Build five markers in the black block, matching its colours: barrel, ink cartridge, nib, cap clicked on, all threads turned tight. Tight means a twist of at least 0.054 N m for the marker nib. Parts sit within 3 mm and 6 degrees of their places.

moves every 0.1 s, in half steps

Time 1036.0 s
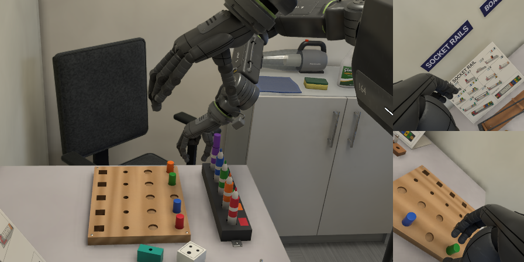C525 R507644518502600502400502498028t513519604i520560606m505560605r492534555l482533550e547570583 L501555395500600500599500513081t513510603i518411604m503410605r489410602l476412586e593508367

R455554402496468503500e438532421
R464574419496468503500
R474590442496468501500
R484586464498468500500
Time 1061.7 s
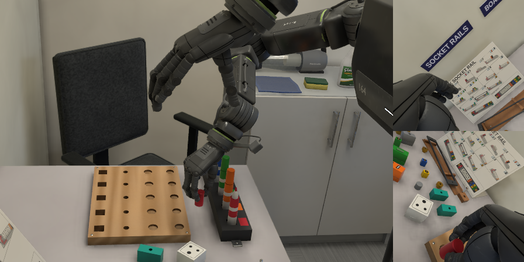C525 R510649484499600500419500442013t512526605i520552606m506552605r492534552l482534547e540583569 L501556395500600500599500513081t513510603i518411604m503410605r489410602l476412586e593508367

R597424512500488498500
R595430512500488498500
R583446510500488498500
R564472507500488498500
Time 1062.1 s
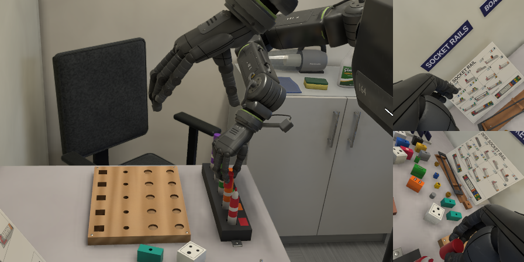C525 R525637486499600500423500436013t512526605i520551606m506552605r492534552l482534547e543579576 L501555395500600500599500513081t513510603i518411604m503410605r489410602l476412586e593508367

R539490505502490498500
R521500502
hold
R504500501
hold
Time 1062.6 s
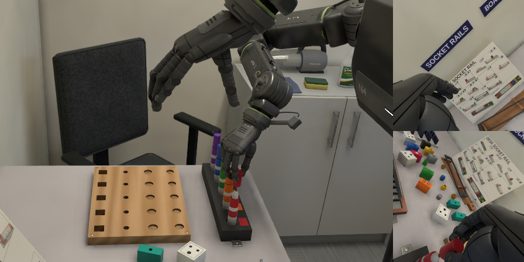C525 R530636486501600501426501433013t512526605i520551606m506552605r492534552l482534547e544579577 L501556395500600500599500513081t513510603i518411604m503410605r489410602l476412586e593508367

hold
hold
R500508502496500499500
R501518504493500497500
R501532504
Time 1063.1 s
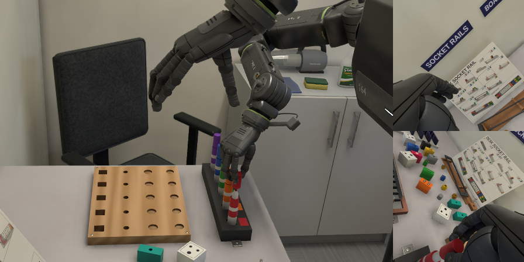C525 R530637487501600499426500433013t512526605i520551606m506552605r492534552l482534547e545579578 L501555395500600500599500513081t513510603i518411604m503410605r489410602l476412586e593508367

R502540502
R502538500498500500500
R502530500t500504499i500498499m500498499
R502518502t500501500i500499500m500499500
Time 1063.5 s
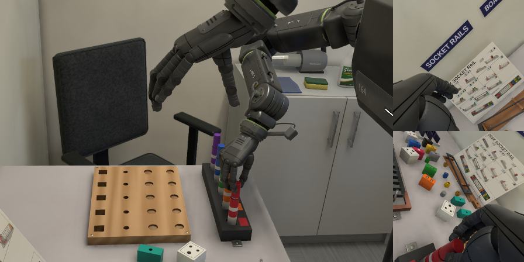C525 R530644487502600498426500433013t512526605i520551606m506552605r492534552l482534547e546583578 L501555395500600500599500513081t513510603i518411604m503410605r489410602l476412586e593508367

Rt500499500i500501500m500501500
Rt500499500i500502500m500502500
Rt500498500i500502500m500502500
R502500500t500497500i500503500m500503500
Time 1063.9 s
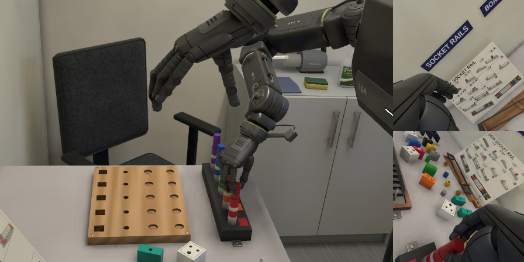C525 R530645487502600497426500433017t512524605i520553606m506554606r492534552l482534547e547583578 L501555395500600500599500513081t513510603i518411604m503410605r489410602l476412586e593508367

Rt500494500i500506500m500506500l500500501
Ri500506500r500500502
Rl500499502
Rl500499502
Rr500500502
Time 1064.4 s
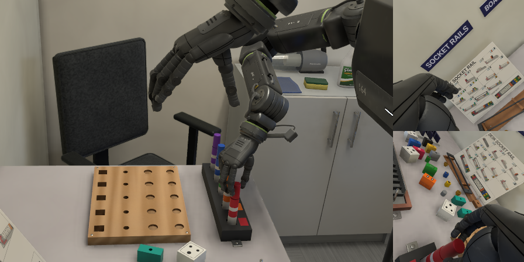C525 R530645487502600497426500433029t512518605i520560606m506560606r492534555l482533549e547583578 L501555395500600500599500513081t513510603i518411604m503410605r489410602l476412586e593508367

Rr500500501
Rl501500501
Rt501500500
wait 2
R502466502e492478501
R502440502e489464504
R498440500502500502500
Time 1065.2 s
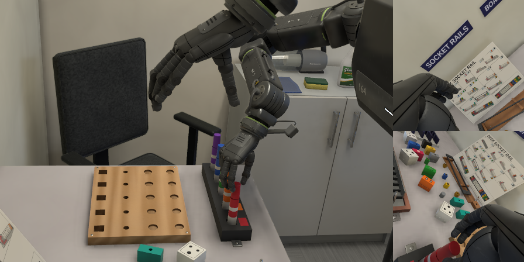C525 R530642487502600497426500433029t513518605i520560606m506560606r492534555l482533550e546581578 L501555395500600500599500513081t513510603i518411604m503410605r489410602l476412586e593508367

R498466498505500503500
R498488498505500503500
hold
hold
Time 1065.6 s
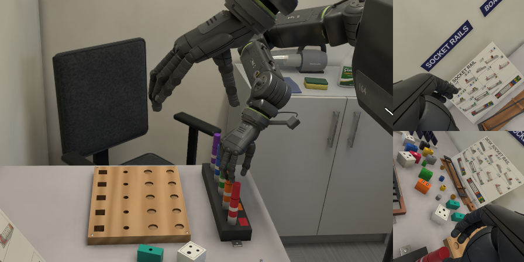C525 R529636487500600499426500433029t513518605i520560606m506560606r492534555l482533550e544579577 L501556395500600500599500513081t513510603i518411604m503410605r489410602l476412586e593508367

hold
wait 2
Rt503502500i500503500m500501500
Rt523512498i501519499m500510502r500500504l500500501
Rt540530488i502538493m500535501r499508529l500500512
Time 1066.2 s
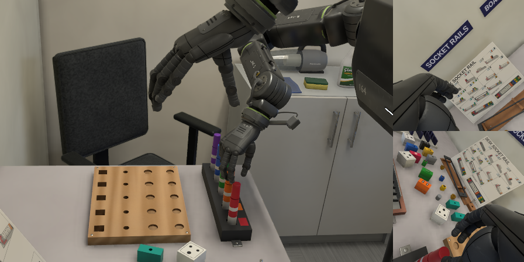C525 R529636487500600500426500433030t519521605i520565606m506562606r492534556l482533550e544579577 L501555395500600500599500513081t513510603i518411604m503410605r489410602l476412586e593508367

Rt540545474i502552479m499550493r495543545l493517533
Rt519553463i501541478m498552482r494579527l486552532
Rt496544467i500520486r495580498l484566511
Rt489526480i500507493r497550481l489554490
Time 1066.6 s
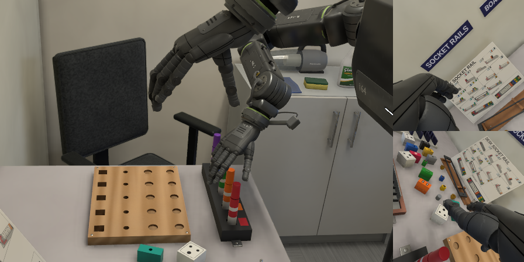C525 R529636487500600500426500433034t560569576i522615587m505616597r487589601l473562588e544579577 L501555395500600500599500513081t513510603i518411604m503410605r489410602l476412586e593508367

Rt493509493i499499501m499503498r500514490l496524487
Rt497495504i495482514m499483511r500497502l499506495
Rt494482511i492454523m499443512r502463517l502485509
Rt485470511i494432518m501419485r504427502l509449508
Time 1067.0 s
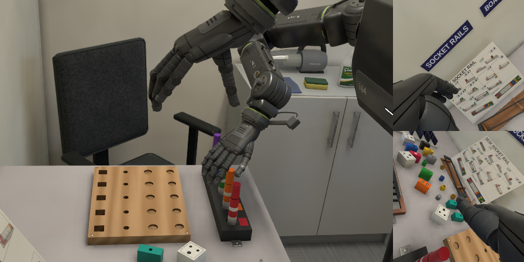C525 R529636487500600500426500433009t548579569i517600599m503602603r486609592l466598577e544579577 L501555395500600500599500513081t513510603i518411604m503410605r489410602l476412586e593508367

Rt475463502i498440506m502434462r506425471l514435484
Rt476468495i500463498m502468461r505452458l512451466
Rt484481495i500487497
Rt491490496i500497499m500499493
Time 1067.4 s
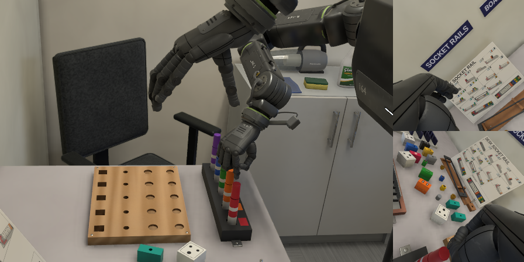C525 R529636487500600500426500433000t524541572i514541605m505536565r492534561l481533555e544579577 L501555395500600500599500513081t513510603i518411604m503410605r489410602l476412586e593508367

Rr500500495l501500495
R500504502t497499498r500500496l500500498
R502516502t499500498
R502524502r500500499
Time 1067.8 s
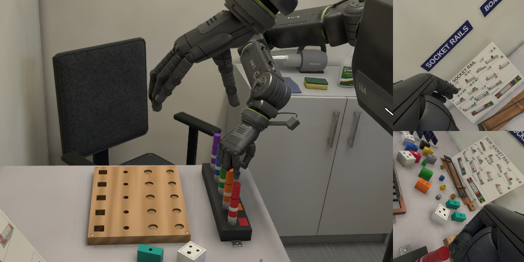C525 R529637487500600500426500433000t518537569i515540605m505536563r492534556l481533550e544579577 L501555395500600500599500513081t513510603i518411604m503410605r489410602l476412586e593508367

R502528502t499500499
R502528500
R502524500
R503526504502500500500i500502501
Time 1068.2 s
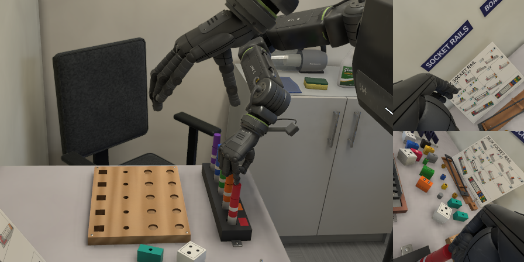C525 R529640486500600499426499433000t518537568i515538604m505536563r492534556l481533550e545581577 L501555395500600500599500513081t513510603i518411604m503410605r489410602l476412586e593507367

Ri499502501
R501516508i499502501
R503502506
R503488506
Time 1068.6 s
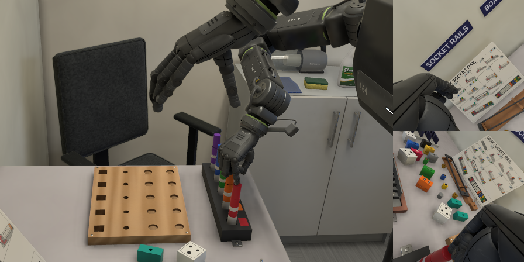C525 R529640486500600499426499433000t517537568i515537603m505536563r492534556l481533550e545581577 L501556395500600500599500513081t513510603i518411604m503410605r489410602l476412586e593508367

R503476506i499505502
R503470504i499505501
R504478501i500501500
hold
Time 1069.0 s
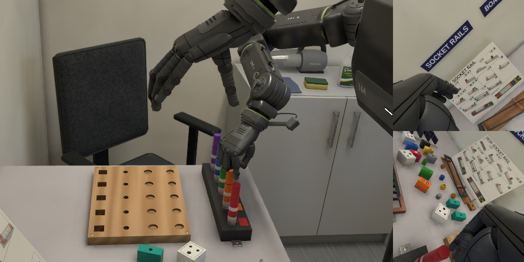C525 R529637487500600500426500433000t517537568i514541605m505536563r492534556l481533550e545579577 L500555395500600500599500513081t513510603i518411604m503410605r489410602l476412586e593508367

Ri500501500
Ri500501501
hold
R501498506
